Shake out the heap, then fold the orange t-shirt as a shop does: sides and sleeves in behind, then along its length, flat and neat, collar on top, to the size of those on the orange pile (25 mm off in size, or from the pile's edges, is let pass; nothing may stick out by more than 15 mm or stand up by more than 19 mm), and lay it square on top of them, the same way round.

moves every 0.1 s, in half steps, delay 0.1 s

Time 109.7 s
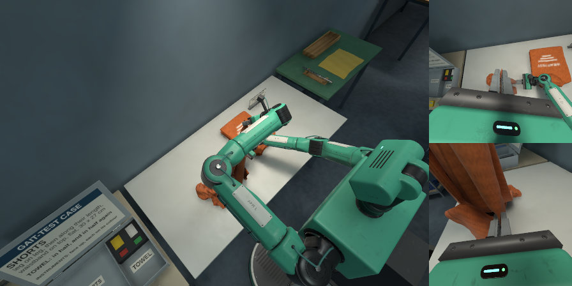C555 R519822431432537437432500573004e632767422 L526716425440571537576536555004e494675338

R504494498 L495506490
R507492501 L491514486
R510490501 L488520481
R514486502 L484528476
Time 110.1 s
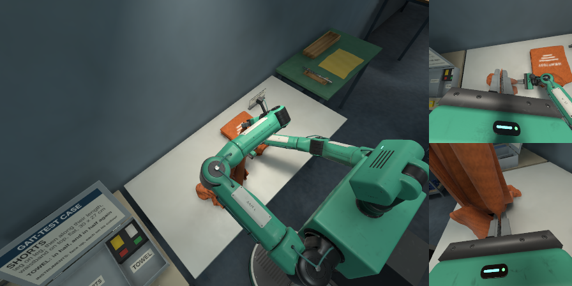C555 R520821432432537437432500574004e635767423 L524719422440571537576536555004e492676336

R517484502 L481534474
R519484504 L476540470
R520482502 L475546465
R523482502 L472550460
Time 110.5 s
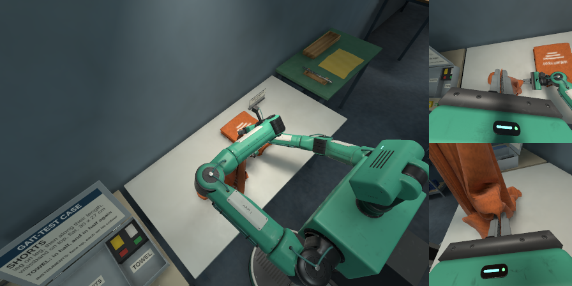C555 R524818433432537437432500573004e640766425 L519728416440571537576536555004e487681332

R524482501 L470554458499500501500
R525482496503500497500 L469560457496504504500
R527482495505500494500 L468564456492510506500
R528484494507500493500 L465566453489514506500
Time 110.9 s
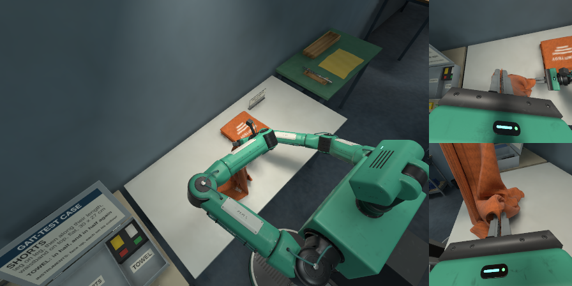C555 R530815433432540438432500574004e648765427 L512742408439570537577540551004e480687324

R531484491507498490500 L463570452487516507500
R531486488507498490500 L462572450486516509500e475520460
R532484486508500491500 L462572450483516509500e479516464
R534488485510500490500 L465572450483516509500e481520465
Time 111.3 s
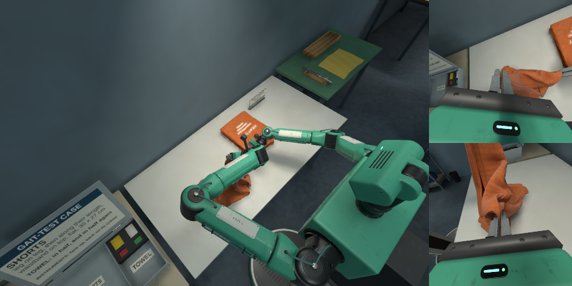C555 R537812431436549441432500573004e657761431 L503758397439570537579549536004e474692315

R532490483510500490500 L466570451486518509500
R529492481508500491500 L465570450486518509500
R525496479508500491500 L466564451485516510500
R523498478508498491500 L469560454482518510500
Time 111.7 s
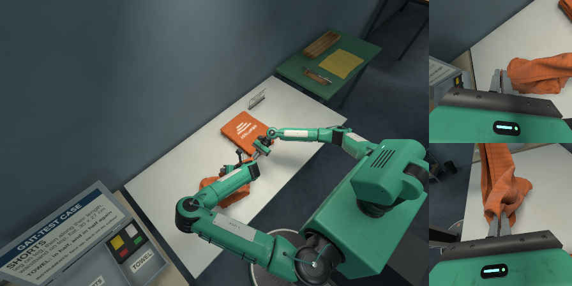C555 R543811427440557444432500574004e664756433 L496774387439570537579558520004e470697307

R523500478508498491500 L472556457482520510500
R522500480508500491500 L473552458482522510500e491502478
R519498480507500493500 L475548460483520509500
R518498481507500493500 L478542462485518510500
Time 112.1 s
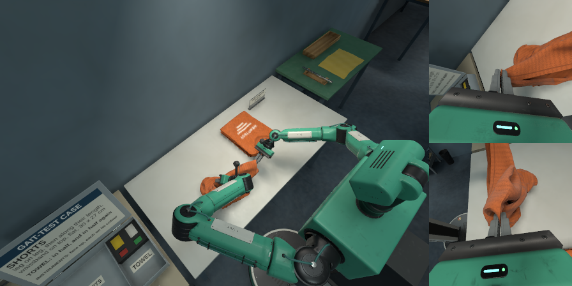C555 R548811423444564448432500573004e668754435 L490786378440571537576565499004e468699301

R518498484507500493500 L482536467486516509500
R518500484505500494500 L482534469487514507500
R515500484504500496500 L485528475489512506500
R511500488504500496500e500490506 L488522478492510506500
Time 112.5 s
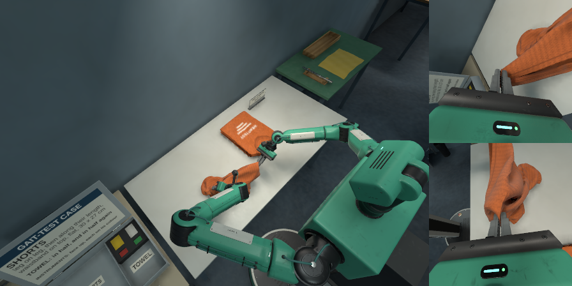C555 R551812420447569451432500573004e671752436 L486794372440571537571569484004e467700298

R510498490e499490507 L491518480492508506500
R507498493503500497500 L494512486494506503500
R505498494 L497506492497504503500
L500502494499502501500
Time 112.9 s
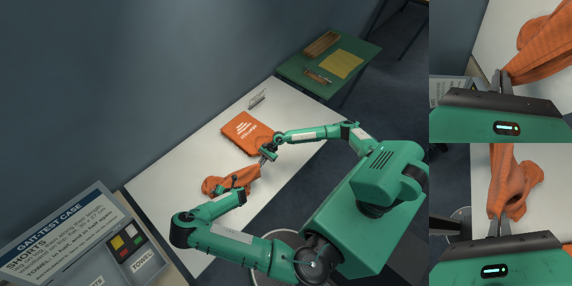C555 R552812419448571452432500573004e672750437 L484797369439570537568570478004e467701297

hold
hold
hold
hold
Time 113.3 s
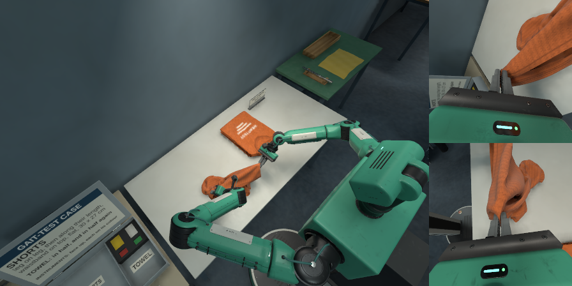C555 R553812419448571452432500573004e672750437 L484797369440571537568570478004e467701297

R501498499 L500498500
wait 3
R501498499
hold
R504498498 L501498499
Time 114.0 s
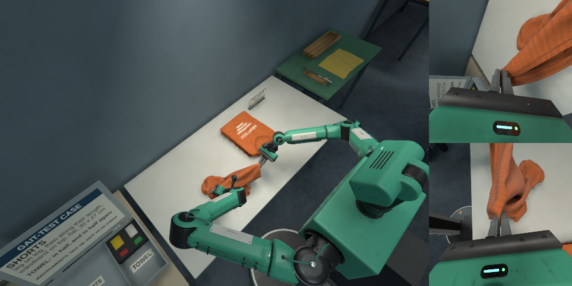C555 R553812419448571452432500573004e672750437 L484797369440571537568570478004e467701297

R508502497 L504502498500502500500
R514506494501500499500 L508506500500504497500
R521512492 L514512500498506493500
R529516492501500499500 L517516499498510490500e495516482
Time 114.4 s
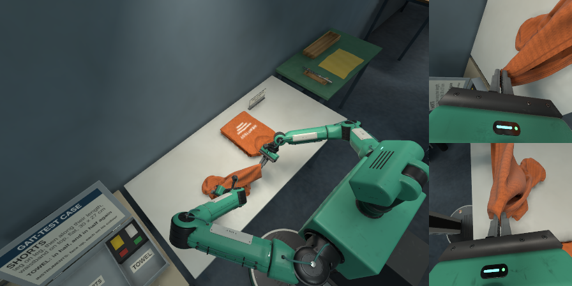C555 R555814418449572452432500573004e674750437 L486799370443572538569568476004e467701297

R535522492503500497500 L518520501500512489500e494526472
R535528492 L523524499500514486500e496528475
R534532493503500497500 L524526501499514483500e495530468
R531536496504500496500 L526528502501516482500e495526468
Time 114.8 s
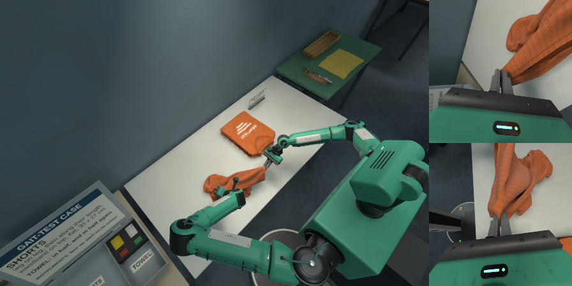C555 R563820417450573454432500573004e679750435 L490804370454578543574560469004e466708291

R527538498504500496500 L526528502501518482500e498524473
R520542499504500496500 L524526504499518480500e498524470
R511546500505500494500 L523526502499518480500e499530466
R500548506508500494500 L523524502501516482500e500532467
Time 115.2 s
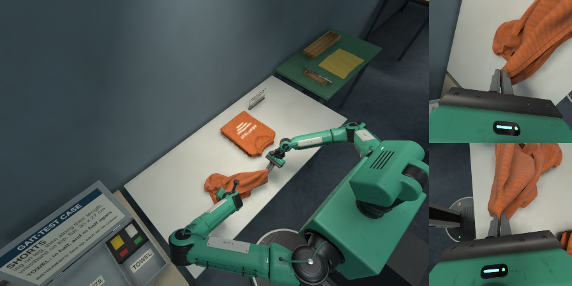C555 R567830417453577456432501573004e679752434 L496810372472583548577549459004e465713284

R489550514508500494500 L520524502502512483500e502528477
R484548520508500491500 L517522502501510484500e502518489
R481544523508500491500 L513520501500510486500e501512490
R481540523507500493500 L508514500500508489500e501510493
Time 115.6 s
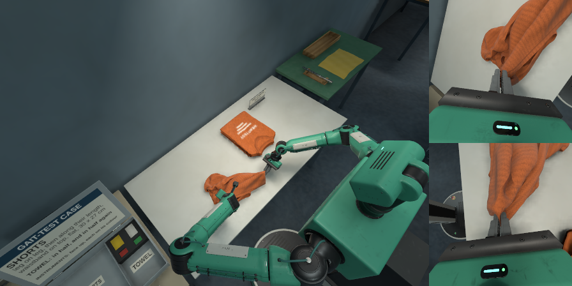C555 R563841421458582460432500573004e671756433 L499816373486585550578540453004e465718279

R479536522507500493500 L507510498500508492500e500504494
R477530519507500496500 L504508498498506493500e500502497
R476526516507500496500 L500506500498506493500
R478522515504500496500 L500504500498506493500
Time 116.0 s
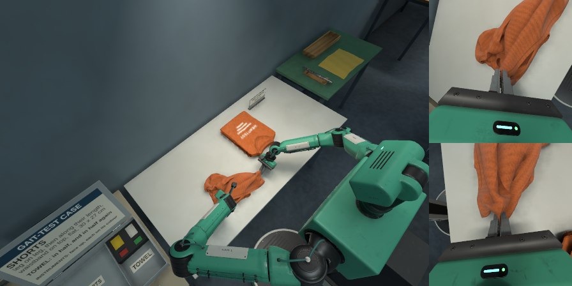C555 R558849426461585464432500573004e662759432 L500818373494586550578535449004e465719278

R479516513504500496500 L500502500497504494500
R485510510 L500500500498502496500
R492506506 L501498501500502497500
R496502502501500499500
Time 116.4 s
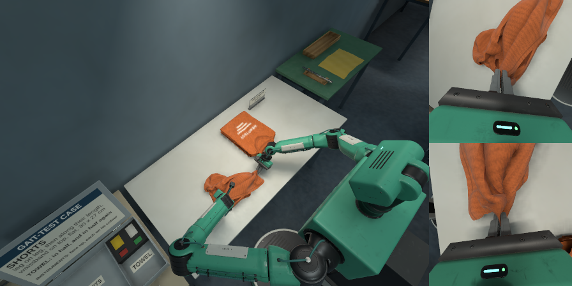C555 R554852429463586465432500573004e656761431 L499818373498587549578532447004e465717279

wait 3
R501500499500500500536
hold
R501498499
hold
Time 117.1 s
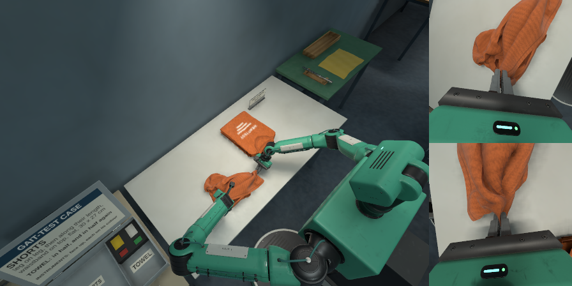C555 R554852429464587466432500573004e655761431 L499818373498587549578532447004e465717279

hold
hold
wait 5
R503496500
hold
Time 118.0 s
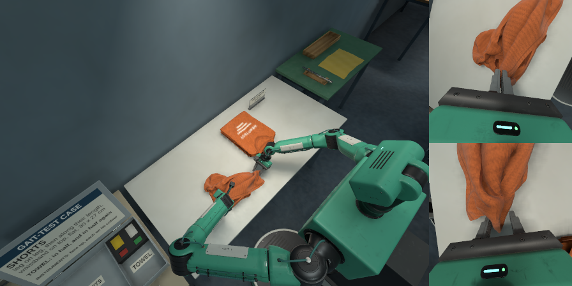C555 R554852429464587466432500573040e656761431 L499818373498587549578532447004e465717279

R504494501503502500500
R507488504506502497500
R513476507508500491500
R517464508511500488500
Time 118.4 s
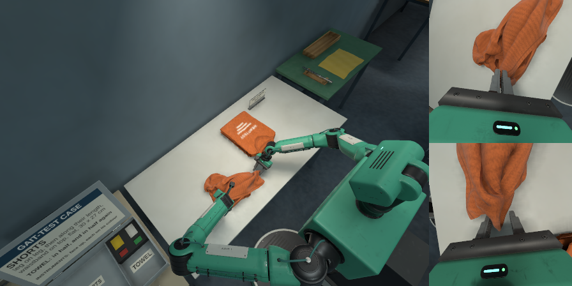C555 R555850430465588468432500574040e657758433 L499818373498587549578532447004e465717279

R520462508512500487500
R520470502512500487500
R517482497514500485500
R512494490515500484500
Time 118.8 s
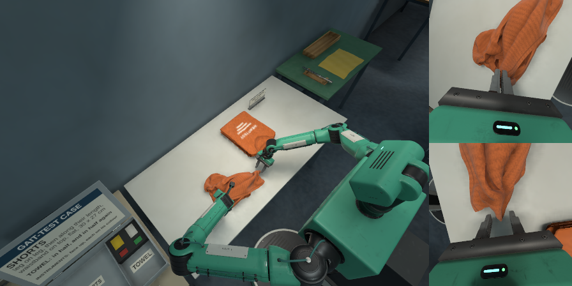C555 R559843431474594477433499574040e659753437 L499818373498587549578532447004e465717279

R509500481516500483500
R509502476515500484500
R508502471514500485500
R509504467514500485500
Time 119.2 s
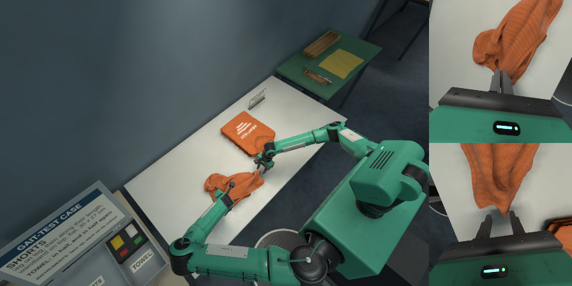C555 R561844427486598488433499574040e654753437 L499818373498587549578532447004e465717279

R506506467512500487500
R505508469511498488500
R503506473508500491500
R502506474507500493500
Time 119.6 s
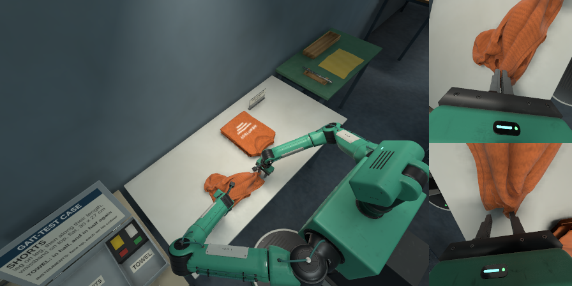C555 R562845420496600497432499574040e650755436 L499818373498587549578532447004e465717279

R504504481
R501502487501500496500
hold
hold
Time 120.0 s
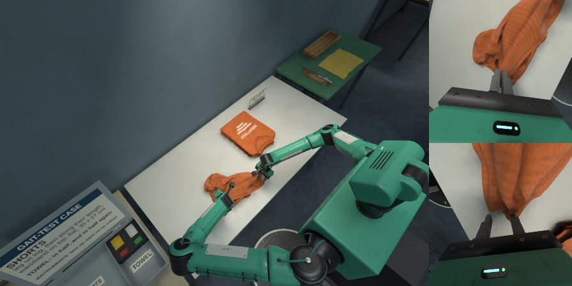C555 R562847417500600500432500574040e647756435 L499818373498587549578532447004e465717279

hold
hold
hold
R507498493501500501496
R511500486
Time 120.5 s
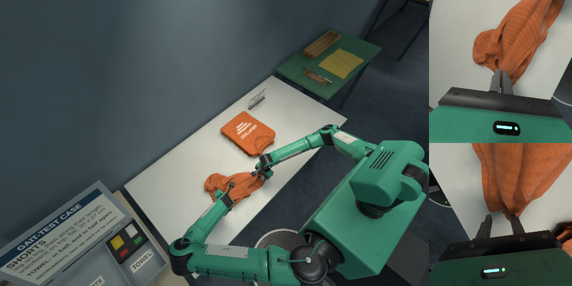C555 R563846417499600500433500574036e648756435 L499818373498587549578532447004e465717279

R514502480
R515504478
R511510483
R503518491
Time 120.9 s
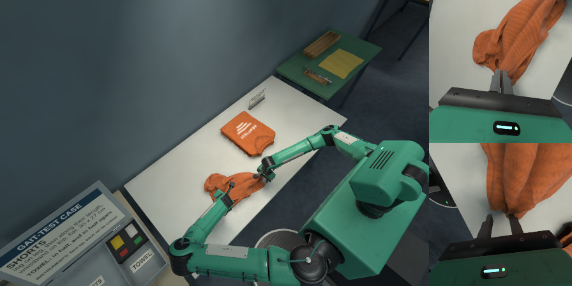C555 R565848413499600500433499574036e649757434 L499818373498587549578532447004e465717279

R498524493
R500528494 L501500499
R501526496
R500518497
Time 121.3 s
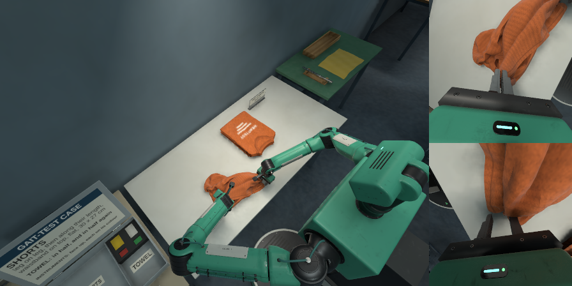C555 R565854412499600500433499574036e648760432 L499818373498587549578532447004e465717279

hold
R501508499
R501508499
hold
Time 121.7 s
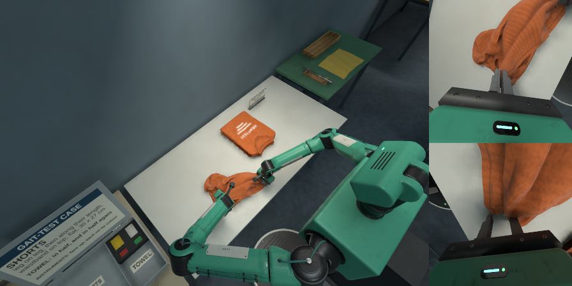C555 R564854412498600501433498574036e647760431 L499818373498587549578532447004e465717279

hold
R503502503
R502494504
R500484508
R500472514
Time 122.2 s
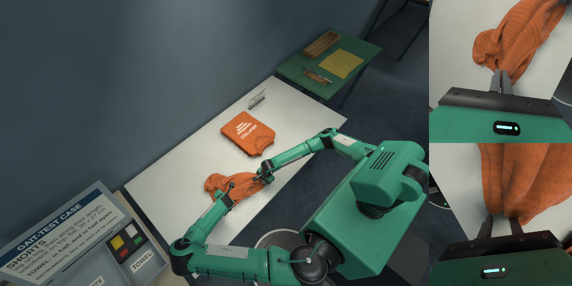C555 R564853413499600500432499574036e648759432 L499819373498587549578532447004e465718279

R505462513
R510460510
R513460512
R513458512
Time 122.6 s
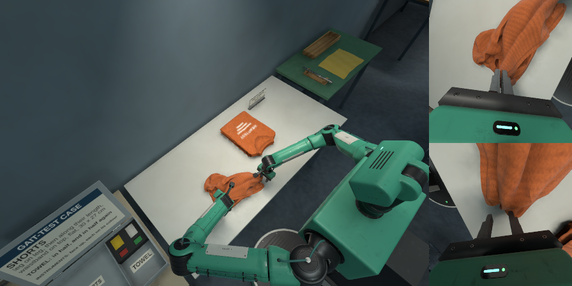C555 R566844416499600500432499574036e651755435 L499818373498587549578532447004e465717279

R514462511
R514468508
R513476507
R509484503
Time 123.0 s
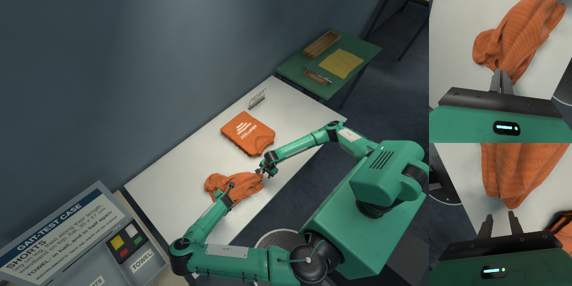C555 R569838418499600500432499574036e655751438 L499818373498587549578532447004e465717279

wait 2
R501498499
hold
R503498497500500500494
R501500493
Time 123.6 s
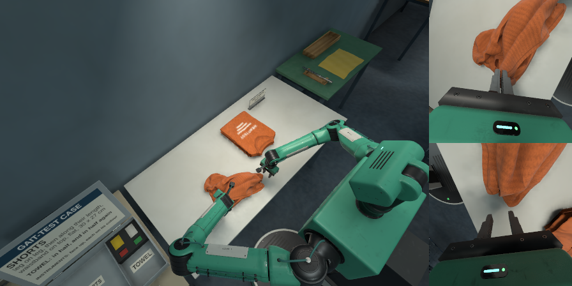C555 R569837418499600500432499574036e655751438 L499818373498587549578532447004e465717279

R501502487
R499504480
R499506475
R499510469
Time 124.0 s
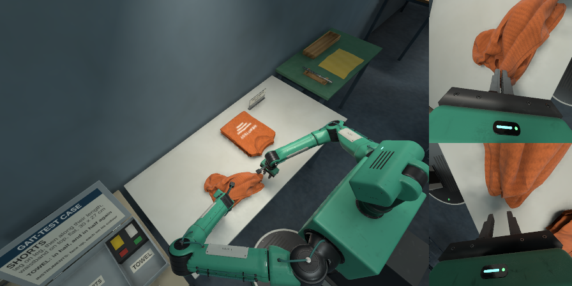C555 R569838415499600500432499574030e654752437 L499818373498587549578532447004e465717279

R499514466499500499500
R496520469
R494524475
R491528478500498500500
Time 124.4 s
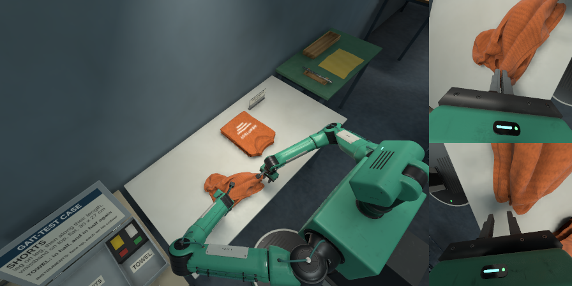C555 R568842408500600500432501574030e651756435 L499818373498587549578532447004e465717279

R490530482
R491532486
R493532490
R496528496
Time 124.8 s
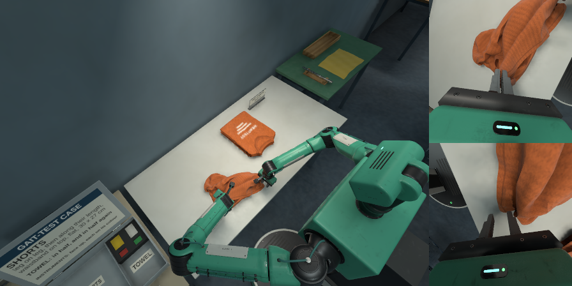C555 R565849405501600499432501573030e647760432 L499818373498587549578532447004e465717279

R497522500
R497516503
R499508501
R500502500
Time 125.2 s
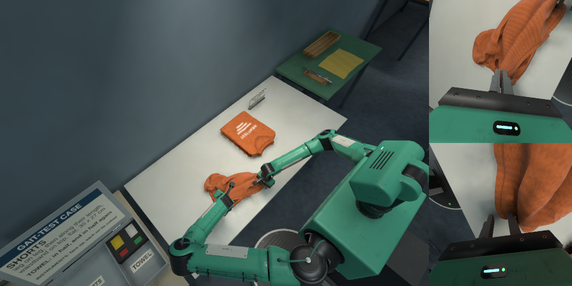C555 R564854405500600499432501573030e646761430 L499818373498587549578532447004e465717279

hold
hold
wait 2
R503502500
hold
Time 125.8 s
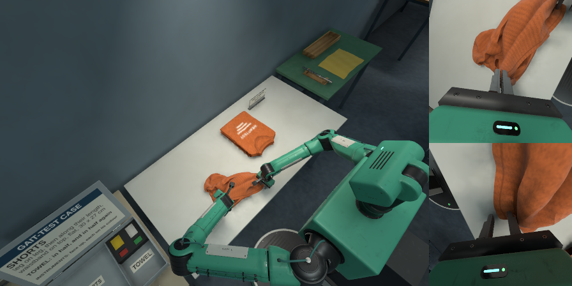C555 R564854405500600499432501573030e646761430 L499818373498587549578532447004e465717279

R501504499
R501504499500500500485
hold
hold
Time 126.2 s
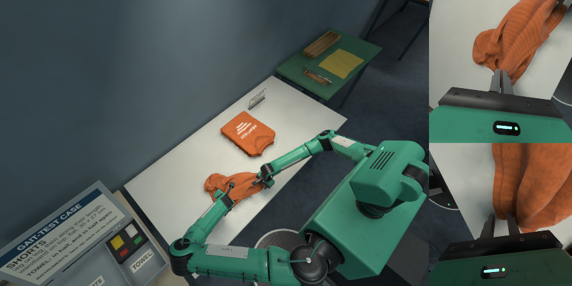C555 R564854405500600500432500573015e646762430 L499818373498587549578532447004e465717279

hold
R503502497500500500492
R503502497500500500492
hold
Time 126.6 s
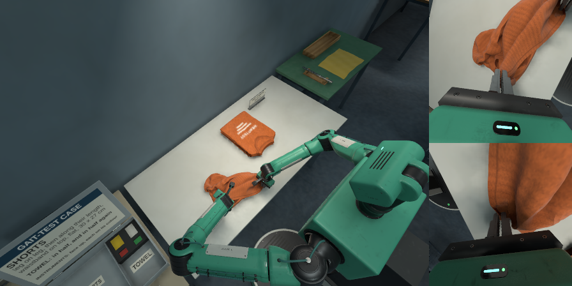C555 R564854405500600500432500573006e646762430 L499818373498587549578532447004e465717279

hold
R503504500
hold
R504502498
hold
hold
hold
R503504497
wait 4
R504502498
hold
hold
hold
R503504497
hold
hold
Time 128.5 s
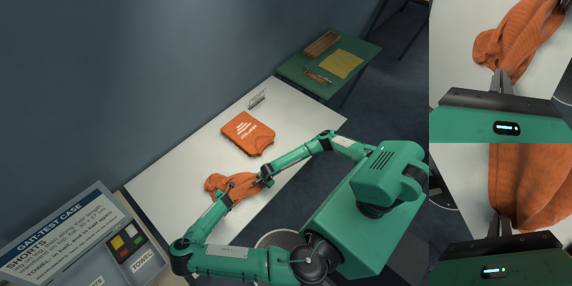C555 R564854405500600500432500573006e646762430 L499818373498587549578532447004e465717279

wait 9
R504502498
hold
hold
R501504499
hold
hold
hold
hold
hold
R504502498
hold
hold
hold
R503504497
hold
hold
hold
hold
R504502498
hold
hold
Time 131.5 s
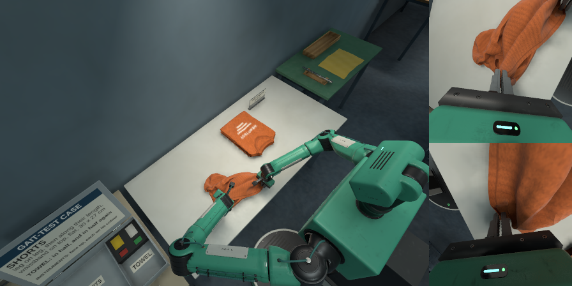C555 R564854405500600500432500573006e646762430 L499818373498587549578532447004e465717279

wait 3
R501504499
hold
hold
R504500498
R503494500
R501486501
R500478503500500500495
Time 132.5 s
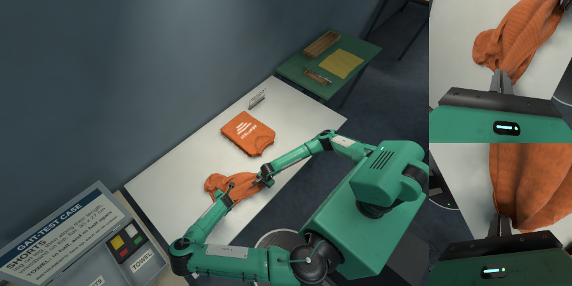C555 R564853406500600500432500573005e646761430 L499818373498587549578532447004e465717279

R499472504
R497466506
R496462507499500504500
R496462507499502510500
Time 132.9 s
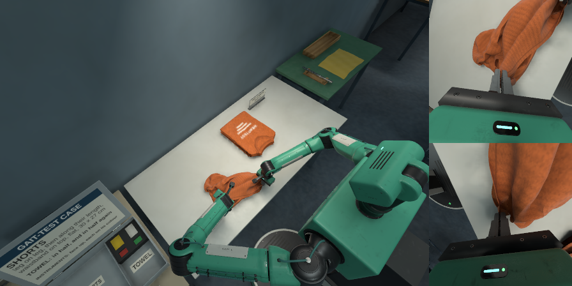C555 R563846407499600499432500573002e648758433 L499818373498587549578532447004e465717279

R493464507496502513500
R495462509496500513500
R492464509496500513500
R493466510498500511500
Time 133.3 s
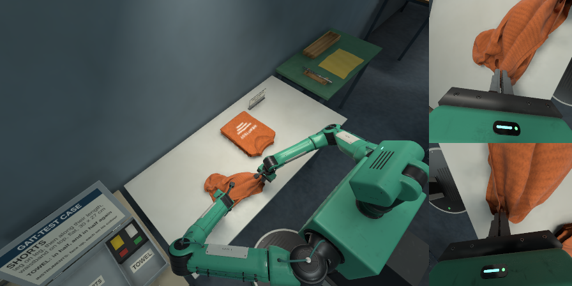C555 R562838409489599497433495574002e653755436 L499818373498587549578532447004e465717279

R495472509496500510500
R495476509497502509500
R496482504499500507500
R497488503499500504500
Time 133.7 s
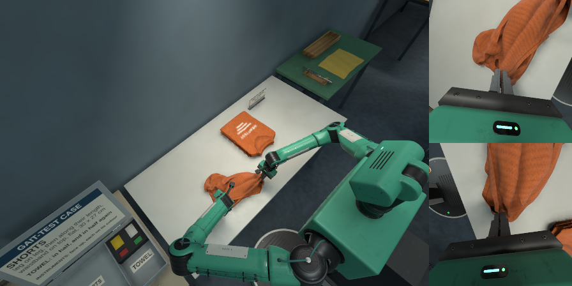C555 R560833411483598495433492574002e656753437 L499818373498587549578532447004e465717279

hold
hold
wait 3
R504498498
hold
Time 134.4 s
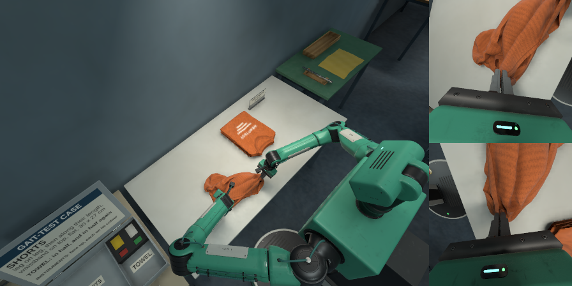C555 R560832411482598494433492574002e657752437 L499818373498587549578532447004e465717279

hold
R501500499
hold
hold
hold
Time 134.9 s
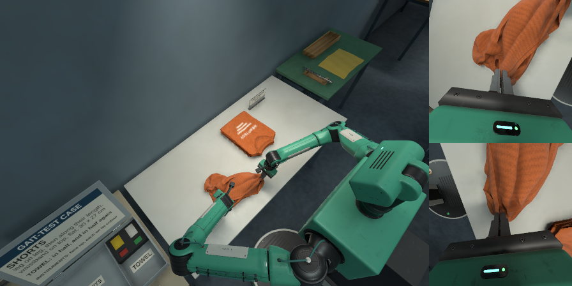C555 R560833411482598494433492574002e657752437 L499818373498587549578532447004e465717279

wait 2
R503502497501500499500
R503506497503500497500
R504510496503500494500
R505516494503500491500
R505522491505500489500
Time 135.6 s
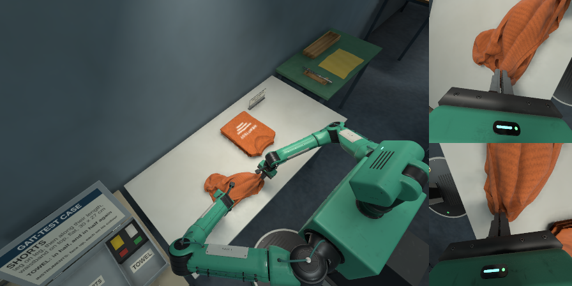C555 R561835410486599496433493574002e654754436 L499818373498587549578532447004e465717279

R505524489505498486500
R504526487505498483500
R502528486505500486500
R498526484503500491500
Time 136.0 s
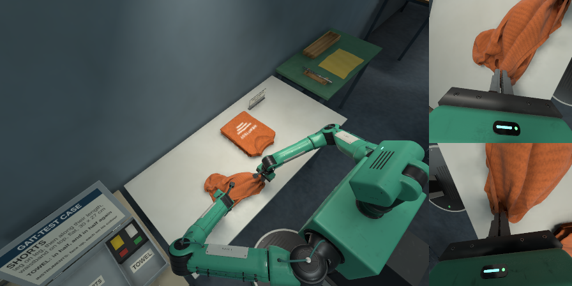C555 R561841408497600499432498573002e647757434 L499818373498587549578532447004e465717279

R497526483
R492526479
R491524480
R487520479
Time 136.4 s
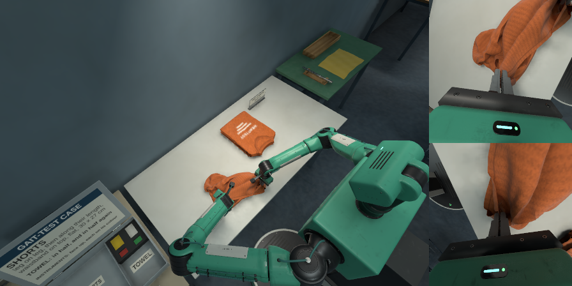C555 R560847404500600500432500573002e643760431 L499818373498587549578532447004e465717279

R487518482
R487514482
R490510485
R493506487
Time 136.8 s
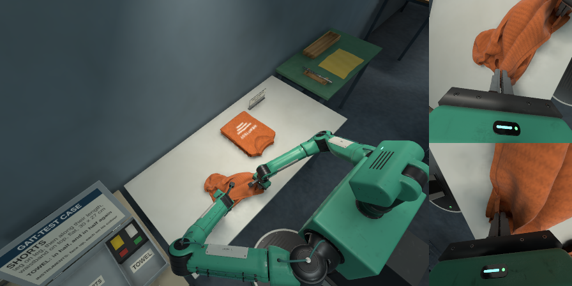C555 R556851401500600500432500573002e639763428 L499818373498587549578532447004e465717279

R496504493
hold
hold
hold
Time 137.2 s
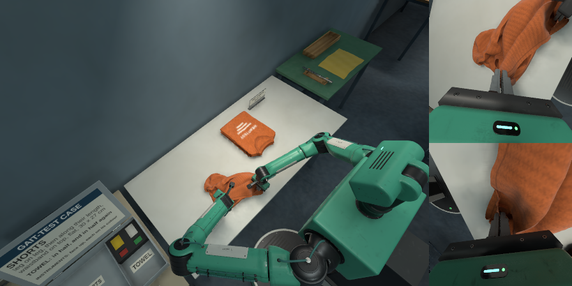C555 R555852399500600500432500573002e638763427 L499818373498587549578532447004e465717279

hold
R501498499500500500526
hold
hold
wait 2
